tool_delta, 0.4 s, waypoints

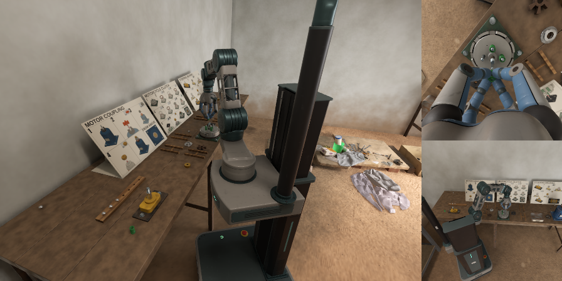R -18 488 1205, 0 100 0, -95 0 33, 10, tips 0 -14 156, 15 0 156, 0 15 156, -15 0 156. Base. Camera 617, 0 49 87, 100 1 0

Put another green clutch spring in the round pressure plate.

R499504508500500499490t500507496i491501496m500490495r510500495 B500500500
